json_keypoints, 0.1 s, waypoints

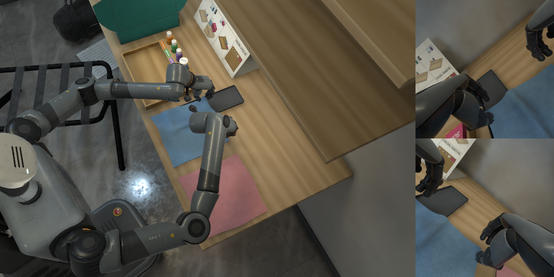R 689 -70 61, 0 0 -100, 98 -21 0, 25, tips 17 26 124, 25 67 124, 6 67 124, -13 40 67. L 726 110 66, -1 0 -100, -98 21 1, 24, tips 17 -27 124, 25 -67 125, 6 -67 125, -13 -40 66. Base. Camera 270 -472 1207, 28 33 -90, 79 -61 2
{"right": {"points": [688.8, -69.5, 180.7, 667.0, -65.1, 60.7, 710.5, -74.7, 60.7], "thumb": [17.0, 26.0, 123.9], "index": [25.3, 67.0, 124.4], "middle": [5.6, 67.1, 124.2], "ring": [-13.1, 40.3, 66.6]}, "left": {"points": [726.6, 109.7, 185.9, 704.4, 114.5, 66.0, 747.3, 105.4, 65.8], "thumb": [17.0, -26.7, 123.8], "index": [25.3, -66.9, 124.6], "middle": [5.6, -67.2, 124.5], "ring": [-13.1, -40.3, 66.4]}, "base": [0.0, 0.0, 0.000]}

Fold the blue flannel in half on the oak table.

{"right": {"points": [689.1, -65.5, 160.0, 667.0, -61.6, 40.0, 711.0, -70.6, 40.0], "thumb": [17.1, 25.4, 123.6], "index": [25.1, 67.0, 124.4], "middle": [5.6, 67.4, 124.3], "ring": [-13.1, 40.4, 66.6]}, "left": {"points": [724.7, 111.4, 170.9, 703.0, 116.0, 51.0, 745.1, 107.3, 50.7], "thumb": [16.5, -26.9, 123.6], "index": [25.1, -66.8, 124.8], "middle": [5.6, -67.4, 124.6], "ring": [-13.1, -40.3, 65.9]}, "base": [-0.1, 0.0, 0.000]}
